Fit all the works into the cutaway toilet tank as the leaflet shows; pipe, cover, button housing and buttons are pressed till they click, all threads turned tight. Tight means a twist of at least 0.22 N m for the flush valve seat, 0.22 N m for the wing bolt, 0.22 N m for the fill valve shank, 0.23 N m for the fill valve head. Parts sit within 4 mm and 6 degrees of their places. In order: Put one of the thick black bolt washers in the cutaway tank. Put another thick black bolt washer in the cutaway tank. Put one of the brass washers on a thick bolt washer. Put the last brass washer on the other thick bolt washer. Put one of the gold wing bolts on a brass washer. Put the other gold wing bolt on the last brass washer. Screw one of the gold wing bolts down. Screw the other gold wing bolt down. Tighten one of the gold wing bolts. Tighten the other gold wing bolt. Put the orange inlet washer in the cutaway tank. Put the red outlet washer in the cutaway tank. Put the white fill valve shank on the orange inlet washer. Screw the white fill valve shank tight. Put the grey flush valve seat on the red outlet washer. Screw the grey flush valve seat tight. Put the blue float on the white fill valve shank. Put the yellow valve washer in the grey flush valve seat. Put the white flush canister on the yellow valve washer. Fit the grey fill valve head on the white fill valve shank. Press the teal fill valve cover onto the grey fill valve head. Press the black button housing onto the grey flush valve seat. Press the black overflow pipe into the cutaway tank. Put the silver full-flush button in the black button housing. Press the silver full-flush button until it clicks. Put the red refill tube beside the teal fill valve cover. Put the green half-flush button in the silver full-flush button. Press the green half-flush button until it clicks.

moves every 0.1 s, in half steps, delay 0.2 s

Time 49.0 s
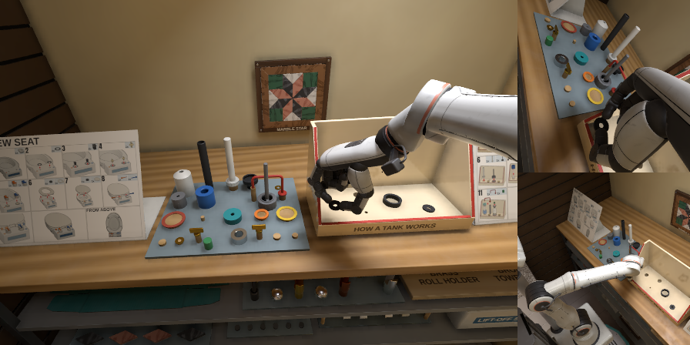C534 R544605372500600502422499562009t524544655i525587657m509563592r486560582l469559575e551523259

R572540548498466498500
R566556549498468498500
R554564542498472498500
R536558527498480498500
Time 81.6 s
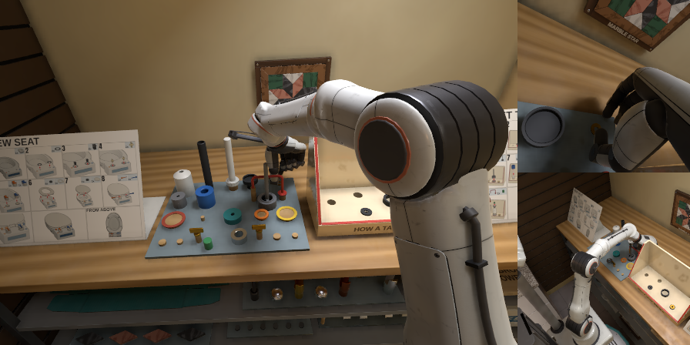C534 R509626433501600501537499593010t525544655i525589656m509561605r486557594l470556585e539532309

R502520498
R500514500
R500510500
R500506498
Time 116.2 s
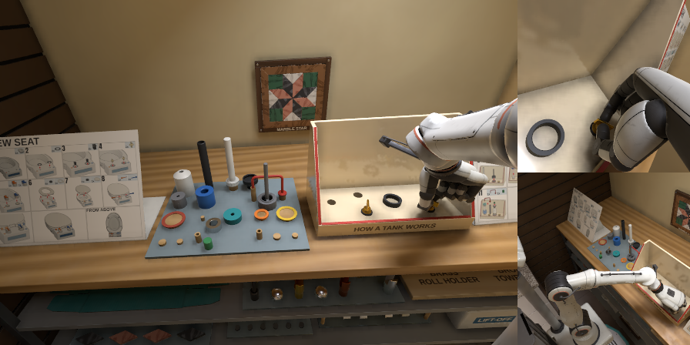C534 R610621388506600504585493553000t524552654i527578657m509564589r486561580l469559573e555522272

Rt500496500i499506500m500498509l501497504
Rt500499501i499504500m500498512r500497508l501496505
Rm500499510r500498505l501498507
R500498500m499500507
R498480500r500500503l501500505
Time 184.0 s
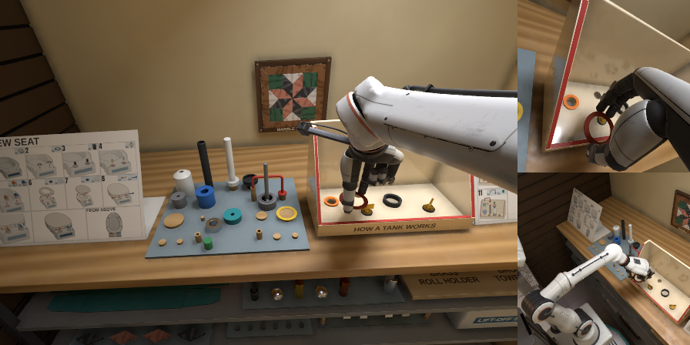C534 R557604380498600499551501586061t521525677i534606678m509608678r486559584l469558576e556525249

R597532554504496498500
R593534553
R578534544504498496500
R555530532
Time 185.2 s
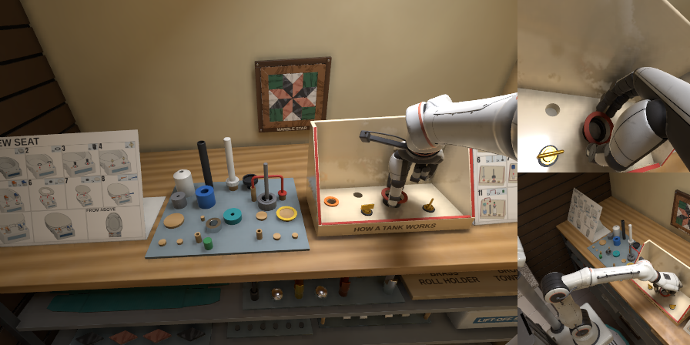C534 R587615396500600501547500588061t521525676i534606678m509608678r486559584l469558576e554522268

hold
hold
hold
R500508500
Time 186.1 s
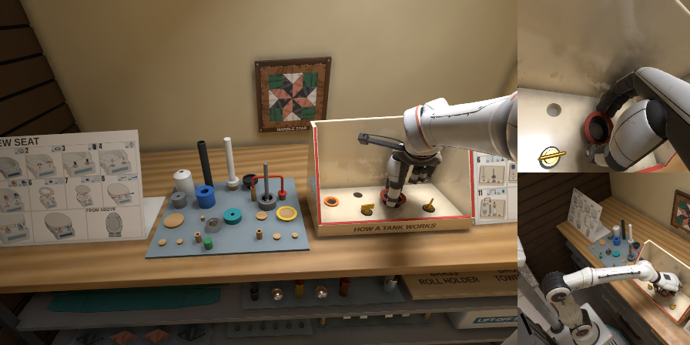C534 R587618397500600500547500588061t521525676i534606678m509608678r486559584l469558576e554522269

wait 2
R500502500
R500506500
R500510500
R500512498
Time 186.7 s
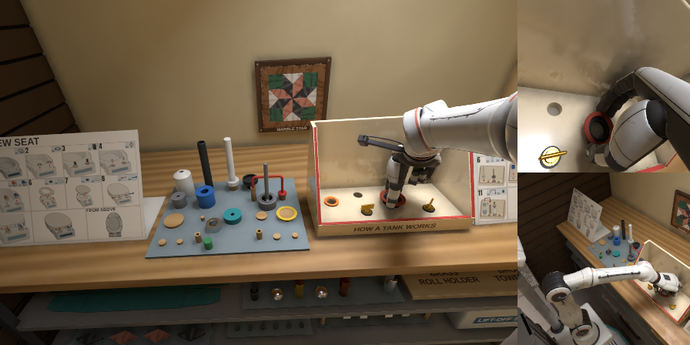C534 R587618397500600501547500588061t521525676i534606678m509608678r486559584l469558576e554522269

R500512498
hold
R500504500
hold
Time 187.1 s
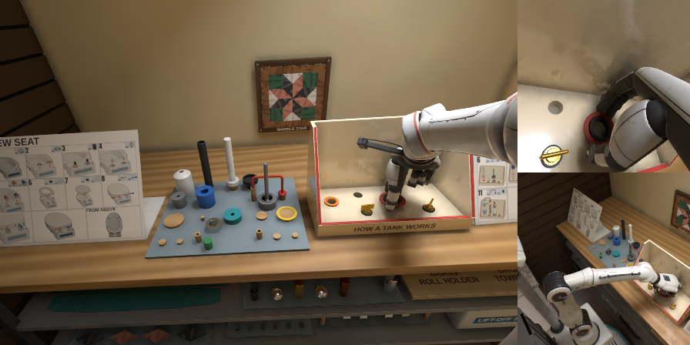C534 R587620397500600501547500588061t521525676i534606678m509608678r486559584l469558576e554522270

hold
Rt500503500i500499500m500498500
Rt500501500i500501500m500499500l500500501
Rt500499500m500501500l500500501
Rt500498500i500502500m500502500l501500500
Rt500498500i500502500m500503500l501500499
Rt500498500i500503500m500503500
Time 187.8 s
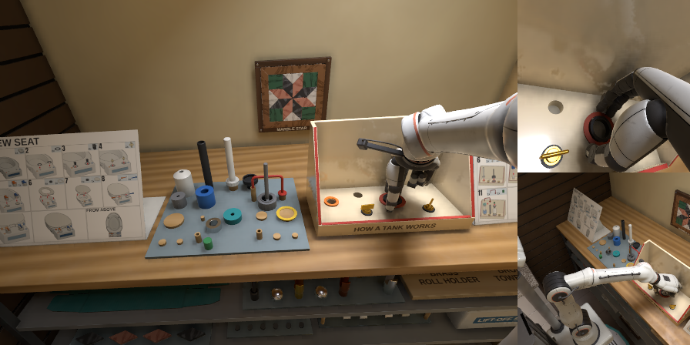C534 R587620397500600501547499588063t521523676i534607678m509609678r486559584l469558576e554522270

Ri500502500m500503500
hold
R500492500m500502500
R498474500
R486456495t500506500i499495500m500494500r500498510l501497509
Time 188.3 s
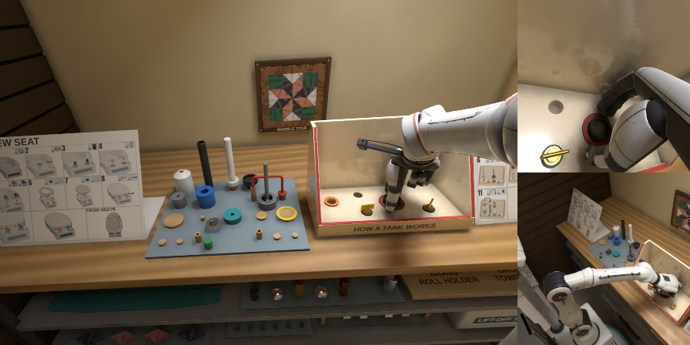C534 R587620397500600501547500588068t521522676i534610678m509612678r486559584l469558576e554522270

R463448489t500512500i499489500m500488500
R442442483500498500500t500512500i500488500m500488500
R428436478500496500500t500510500i500488500m500488500
R420434475502492500500t500508500i500495500m500495500
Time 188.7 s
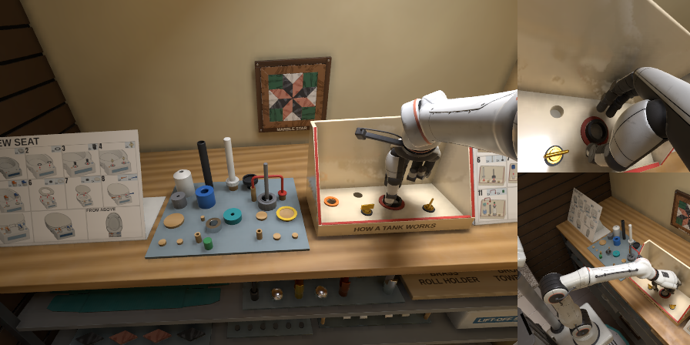C534 R582610395500600501547499588052t521530676i533602678m509604678r486557593l470555584e553523263

R416434475506488501500t500502500i500496500m500495500
R416436475506484501500t500503500m500497500
R414440475506482500500t500501500m500499500
R410442475508482499500t501504499i500498499m500498499r500501496l501501497
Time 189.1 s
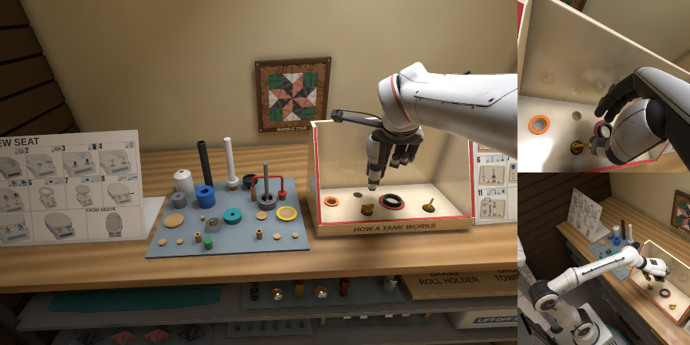C534 R565595390501600505541495591035t521537676i534594678m509595678r486557594l470555585e555525250

R406444476510480499500t501500500i499500500m500499500r500500501l500501500
R406450482508478499500t500503500i500499500m500498500r500500499l500500499
R403452492508478501500t500503500i500499500r500500497l500501497
R402458506508478501500t499500500i500501500m500501500r500500501l501500501
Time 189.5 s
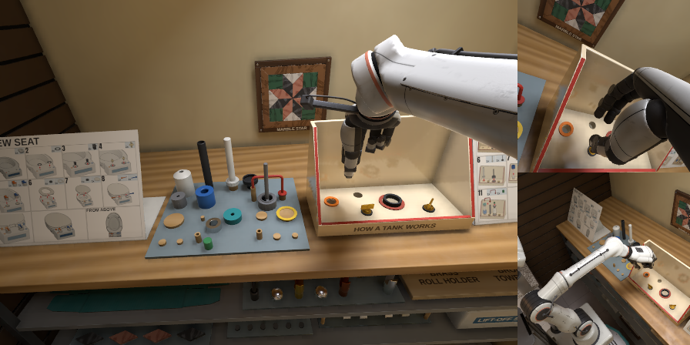C534 R545582385502599512528487595031t522540676i533592678m509593677r486557593l470556584e561527243

R399468520510478499500m500501500
R398480534510478499500l500500502
R403490544508480501500t500499500l500500501
R406494552508482501500
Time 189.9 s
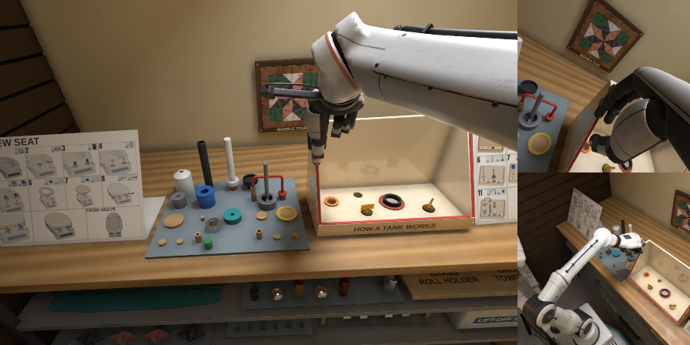C534 R524574388502598520512480597031t521540676i533593678m509593678r486557593l470556584e564525250

R408500558510482501500
R409504562508486501500
R411508566506490501500
R411510568
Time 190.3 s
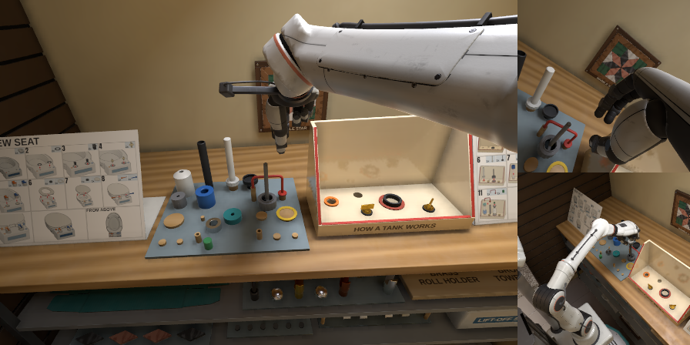C534 R504572400500597525499475597032t521540676i533593678m509593678r486557594l470556585e559523264

R415512567
R415514569
R413516569
R427518560
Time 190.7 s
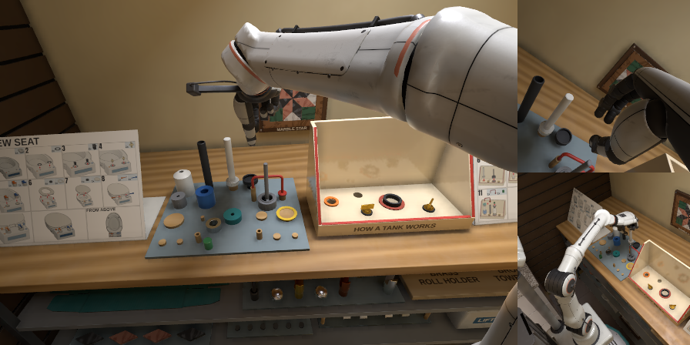C534 R485573414499597526497474596032t521540676i533593678m509593678r486557594l470556585e547523282

R442522549
R465518533
R485512515
hold
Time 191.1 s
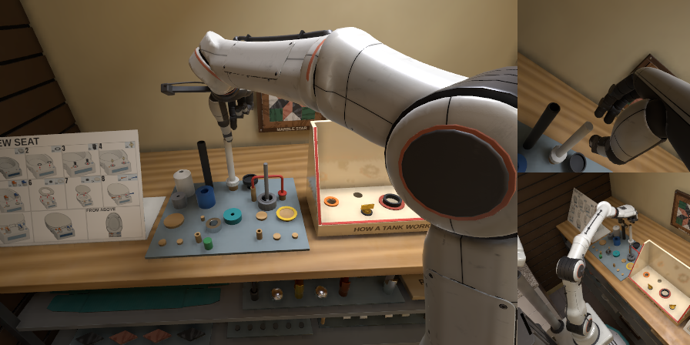C534 R470577426499597526497474596032t521540676i533593678m509593678r486557594l470556585e537527295

hold
hold
hold
hold
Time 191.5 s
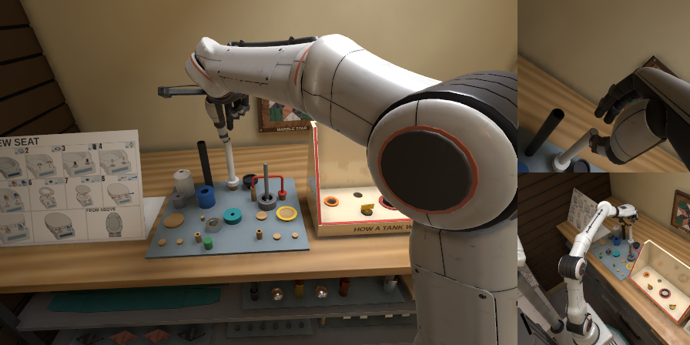C534 R469578427499596527497473596032t521540676i533593678m509593678r486557594l470556585e537527295

R502500498
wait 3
R502516498
R502530498
R502536500
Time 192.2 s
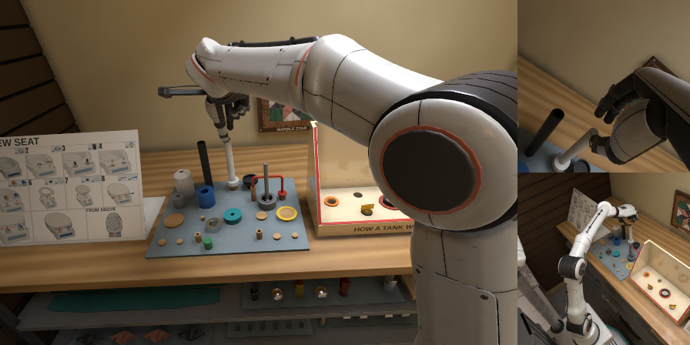C534 R469578427498596527497473596032t521540676i533593678m509593678r486557594l470556585e537527294

R502532500
R502526498
R502518498
hold
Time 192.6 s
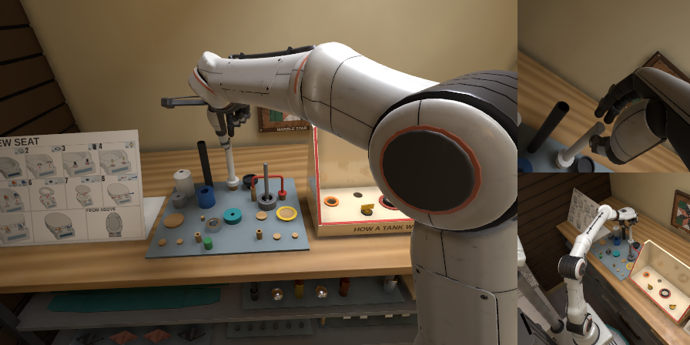C534 R469585427499596527497473596032t521540676i533593678m509593678r486557594l470556585e537527294

hold
hold
Rt500504500i500496500m500496500
hold
Rt500504500i500496500m500496500
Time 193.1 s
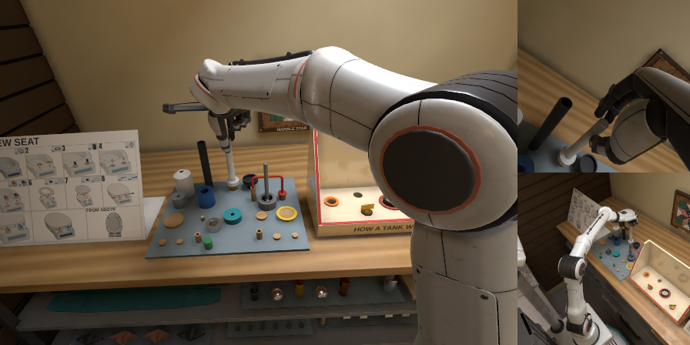C534 R470586427498596527497473596032t521540676i533593678m509593678r486557594l470556585e537527294

Rt500503500i500496500m500496500
Rt500503500i500496500m500496500
Rt500503500i500496500m500496500
Rt500503500i500496500m500495500
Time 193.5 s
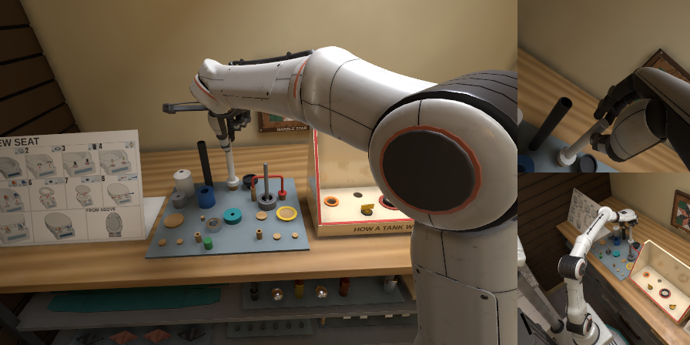C534 R469586427498596527497473596021t521545676i533587678m509587678r486557594l470556585e537527294

Rt500504500i500496500m500495500
Rt500499500i500495500m500501500
Rt500504499i500499499m500499499l501500499
Rt501511497i499497499m500495498r500500496l501500497
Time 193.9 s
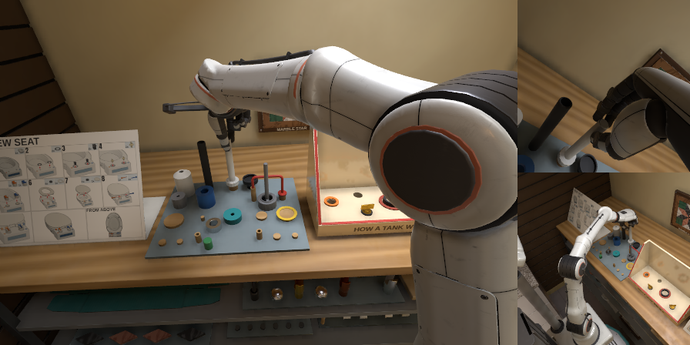C534 R469586427498596527497473596015t521546677i534583678m509583678r486557594l470556585e537527294

Rt501513496i499496498m500494498l501500496
Rr500500496l501501496
Rt501511497i499494498m499494498r500500496l501501496
Rr500500496
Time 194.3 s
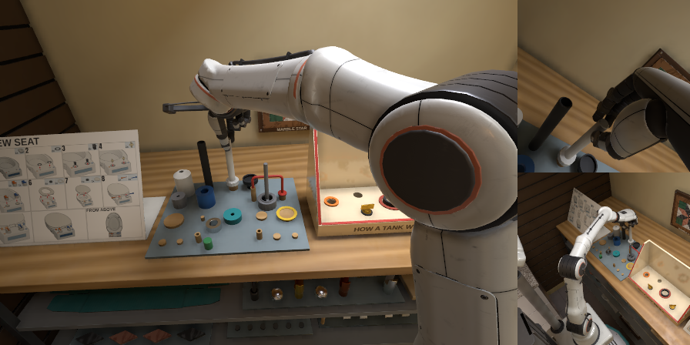C534 R469586427498596527497473596013t522548676i534583678m509583678r486557590l470556581e537527294

Rr500501496l500501497
Rt501512497r500501496l500501497
R500492500
R500476500r500501496l500501497
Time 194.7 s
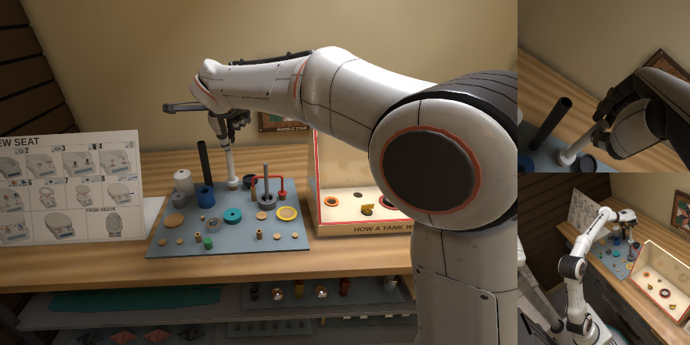C534 R470586427499596527497473596013t522548676i534583678m508583678r486557585l470557577e537527294

R504462498
R510452495
R523442490500498500500t501513496i499493498m500493497r499502498l500501498
R543428480500496500500t501515496
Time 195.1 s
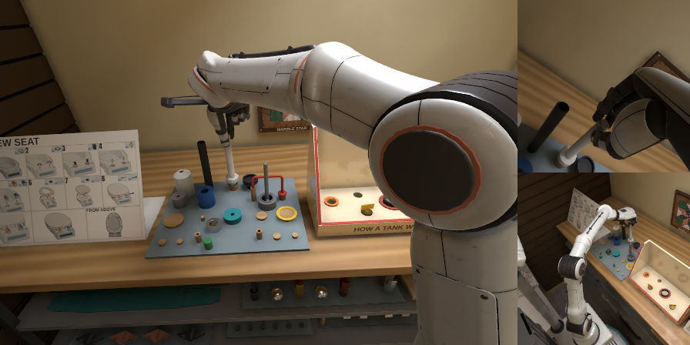C534 R470581427499596527497473596013t522548676i534583678m508583678r486558581l469559574e538527294

R558418471500496500500t501517495i499492498m500492497
R565416466500496500500r500502499
R569420462500494500500
R573424456500494500500i498493497m500492496
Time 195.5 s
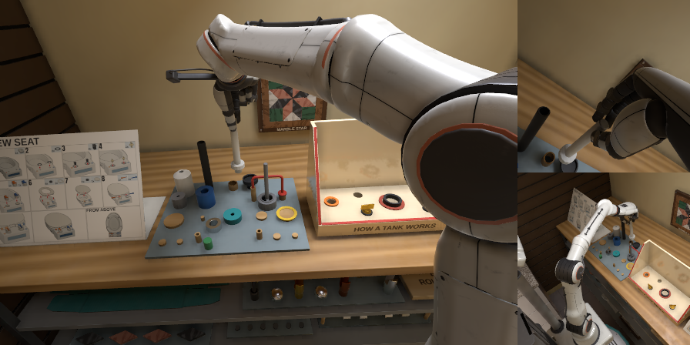C534 R479564422498596528494472596012t522548676i534582678m509583678r486560580l469560572e545524286

R574432450500494500500
R576440446498494500500
R577450437498494498500
R581462431498494498500
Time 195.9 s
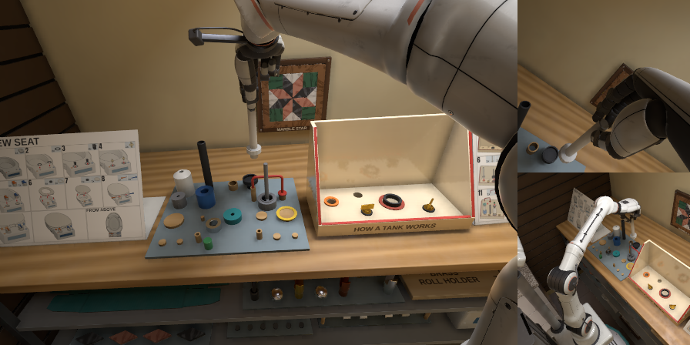C534 R495549412496596528490472595012t522548676i534582678m509582677r486561579l469560572e553522273

R582474427498494500500
R586486427498494500500
R589498430500494498500
R593512438498494498500
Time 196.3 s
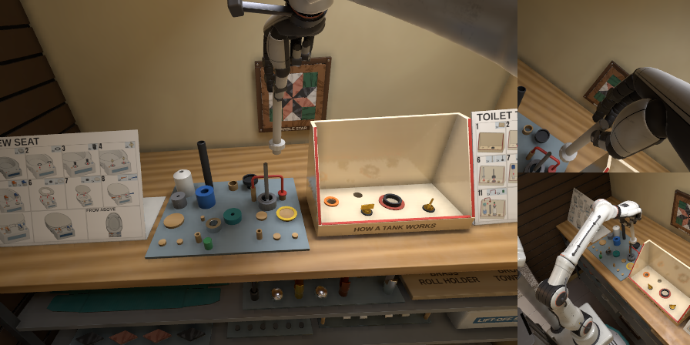C534 R512541397494596528485472595012t522548676i534582678m509582677r486561579l469560572e560524255

R596528452498494498500
R596546474498496498500
R586568501498496498500
R566586525498496498500
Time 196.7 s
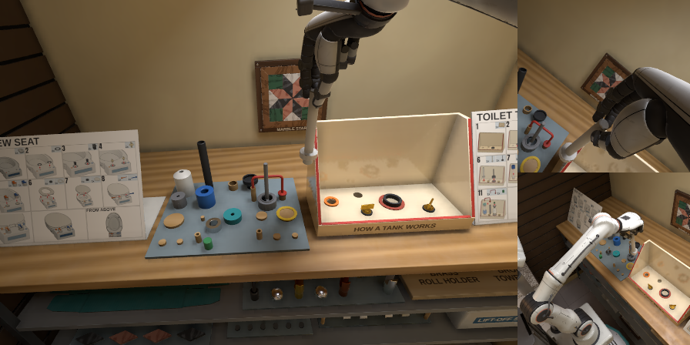C534 R532544385493596528480471594012t522548676i534582678m509582677r486561579l469560572e556528240

R544596543498498498500
R526600550498498498500
R516594545
R507576534
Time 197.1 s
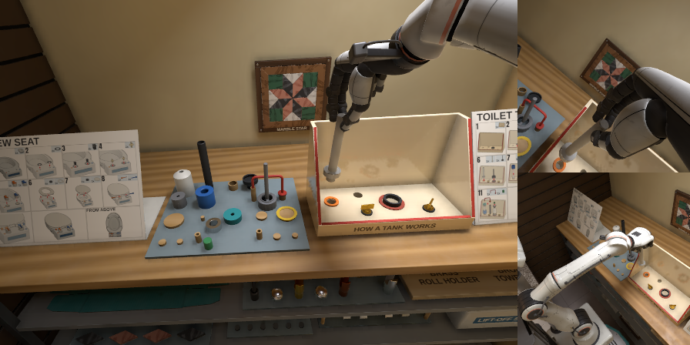C534 R544562391493596527477472593012t522548676i534582678m509582677r486561579l469560572e552526244

R502552520
R499524508
hold
hold
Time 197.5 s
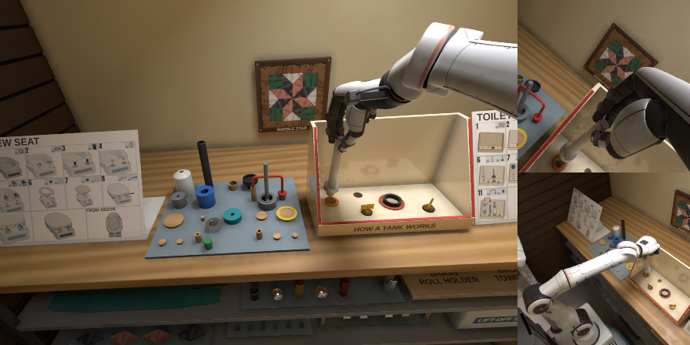C534 R545576397493596526476473593012t522548676i534582677m509582677r486561579l469560572e552525248

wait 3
R500502500
hold
hold
R500506500498500500500
R500510502494500499500
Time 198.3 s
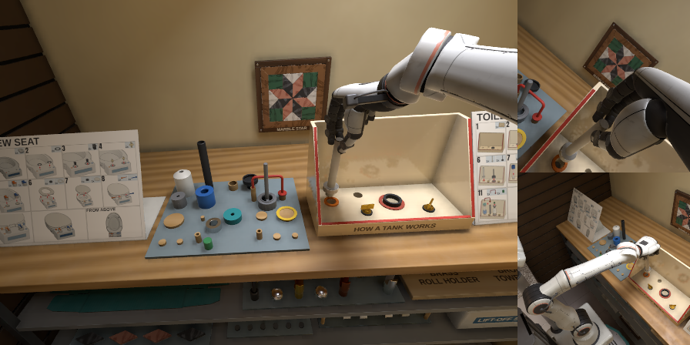C534 R545576397493596526477473593012t522548676i534582677m509582677r486561579l469560572e552525248

R500512502492500497500
R498512502492500495500
R498510502494500497500
R500510502
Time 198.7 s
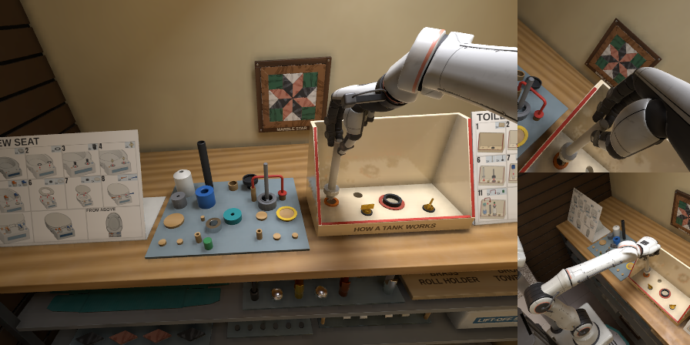C534 R545578397495597522476478595012t522548676i534582677m509582677r486561579l469560572e553525251

R500510500
R500510498
R502508500
hold
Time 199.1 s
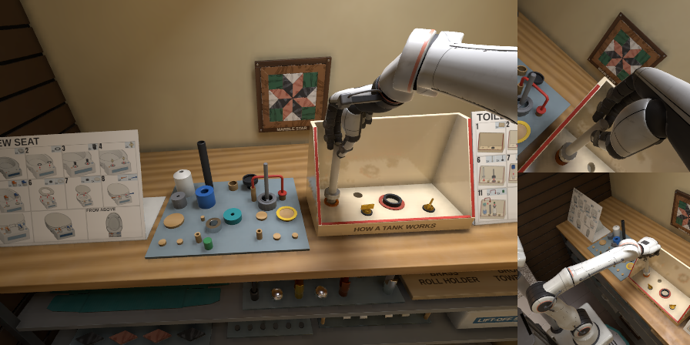C534 R545580398496598520476480595012t522548676i534582677m509582677r486561579l469560572e553524252

R502504500
R500508498
R500512500
R500512500
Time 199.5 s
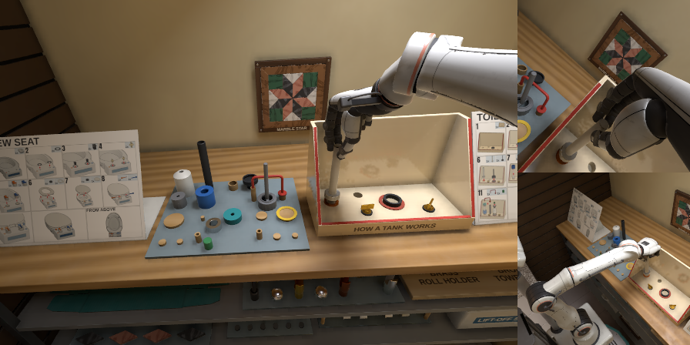C534 R545581398496598520476480595012t522548676i534582677m509582677r486561579l469560572e553524252

R500512500
R500510498
R500508500
R500502500
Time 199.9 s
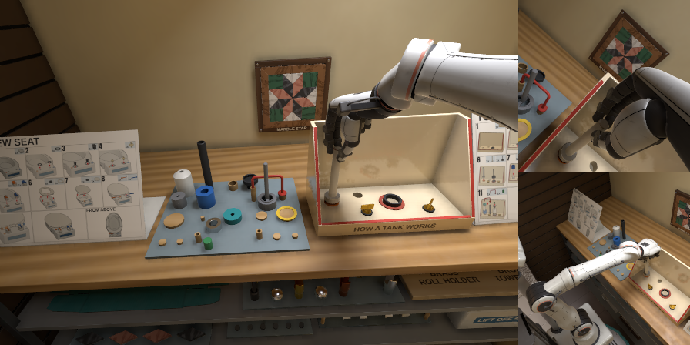C534 R545583398496598520476480595012t521548676i533582677m509582677r486561579l469560572e553524252

hold
hold
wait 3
R498502496508506503500
R498504494514514505500
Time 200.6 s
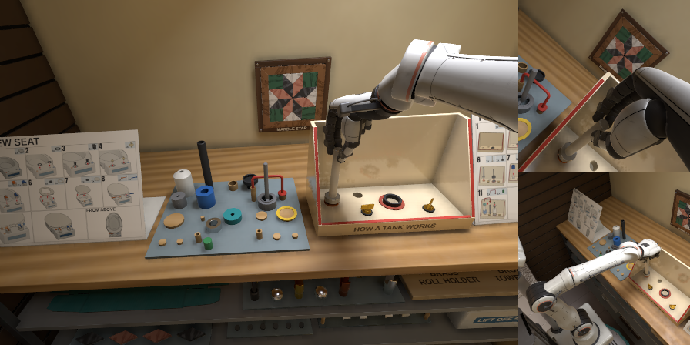C534 R546583398496598520476480595012t521548676i533582677m509582677r486561579l469560572e553524252

R498504494510522503500
R496504496504526502500
R496502498500528500500t504516495
R496502498500530500500
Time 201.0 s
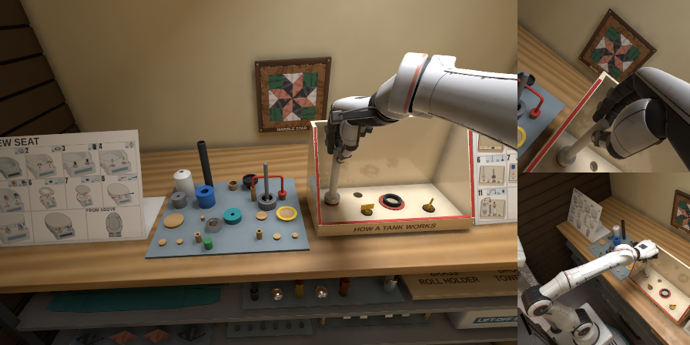C534 R545583397497596527490473596012t519549676i534582678m509584678r486561579l469560572e554526246

R496504500500532500500
R496504500500534500500
R494504500500538498500
R494504500500542498500
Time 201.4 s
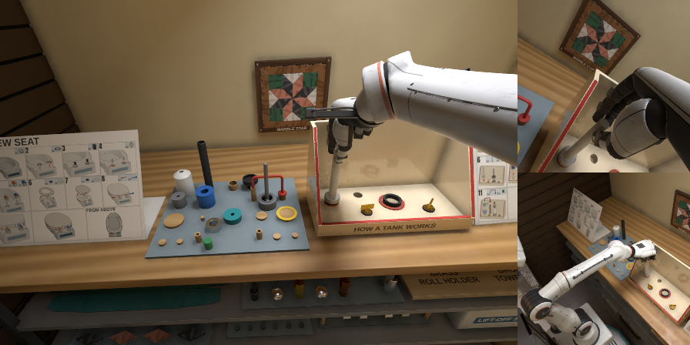C534 R545583397503596527513473595012t520550676i534582678m509584678r486561579l469560572e558526246

R494504500500550498500
R494504502500562498500
R494502502500570498500
R494502504500572498500t505515496m499489496
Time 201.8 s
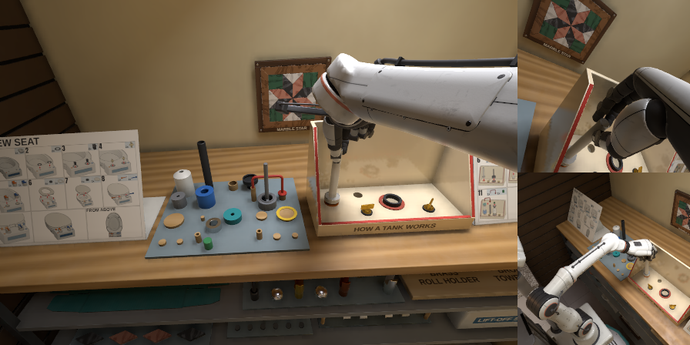C534 R545583398513596524547473584012t520550676i534583678m509585678r486561579l469560572e560524255

R494502504500566498500t503509498i499496499m499494498
R496502504498552498500t500501500i500499500m500499500
R498502502498534500500t499499500i500501500m500501500
R500502500498512502500t500499500i500501500m500502500
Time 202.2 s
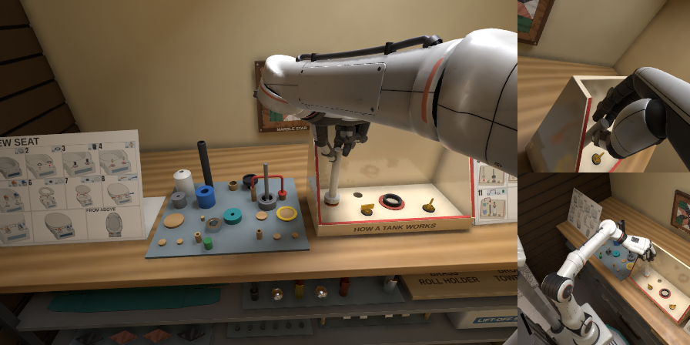C534 R544583398522596516580472553014t520549676i534584678m509585679r486561579l469560572e553522274

R502502500499494508500t500498499i500502499m500502499
R506502498497482516500t500497499i500502499m500502499
R508502497496476520500t500498500i500503500m501502500
R510500499496472524500
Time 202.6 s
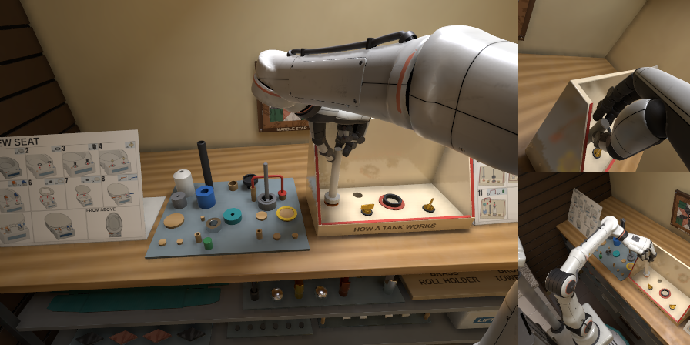C534 R544583398516598515581478554019t520547676i534586677m509588678r486561579l469560572e553522273

R510498499496468526500m500501500r500499501l500499501
R510498499494466529500t501499500r500498506l501498505
R508498501494468527500i500501500r500498505l500498504
R508500503494470523500r500498509l501498508
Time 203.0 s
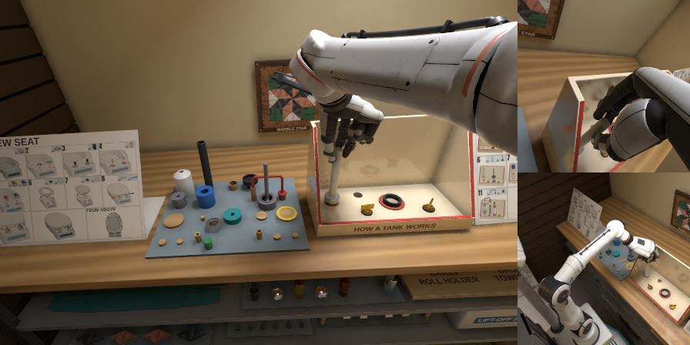C534 R545583398495599511569496572021t520546676i534588678m509589678r486560581l469558574e556523264

R506500501496476518500t501499501r500500506l500499505
R504500502497484512500r499500505l500500504
R504500502499490506500t501503500i500496500m500494499r500499505l501499504
Rt500505500m500494500
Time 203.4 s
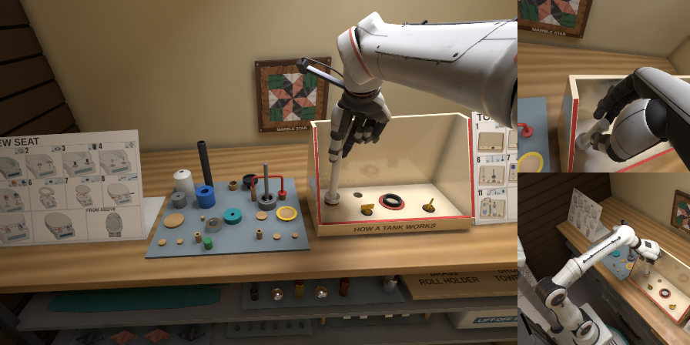C534 R545583398480598504555508583024t521544677i534589678m509590678r486559590l469557581e555523263

R500502500500498502500t500505500i500495500
Rt500504500i500495500m500501500
R500502498t500499500i500495500
Ri499498500
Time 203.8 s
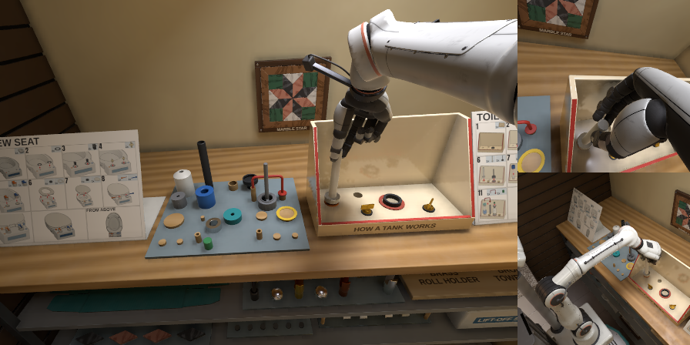C534 R545583398479598503552509585015t521548677i534583678m509586679r486557594l470555584e555523263

Rt500507498i499498499m499494498r500500499l500500499
Rt501513497i498495498m499492498r500500496l501501496
Rt501513496m499492497
Ri499494498r500500496l501501496
Rt501511497r500500496l501501497
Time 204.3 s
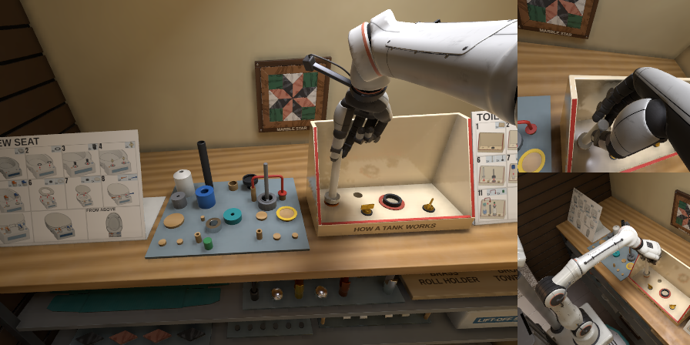C534 R545583398479598503552509585013t521550676i534582678m509586678r486557591l470556582e555523263

Rt501513496m500492497r500500496l501501497
Rt501514496i498493498r500501496l500501497
R502502500500508500500r499501496l500500497
R502502498500522500500m500491497r499501496l500501497
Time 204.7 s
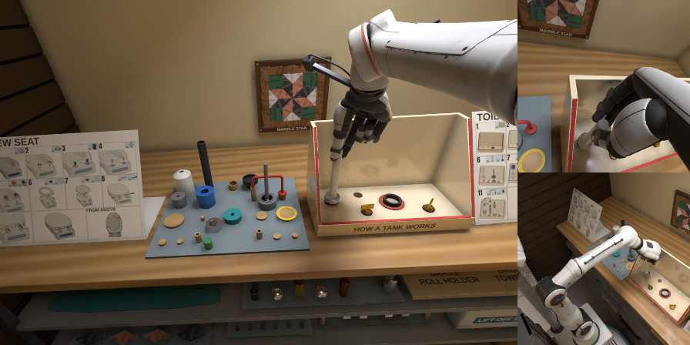C534 R545583398479598503552509585012t521550676i534582678m509586678r486558586l470557577e555523263

R500502496500538500500r499501496l500501497
R500502496500558500500t502516495i499493497m500491496r500501497
R498502496498576500500i499492497m499490496r500502498l500501498
R496502494498588500500r500502498
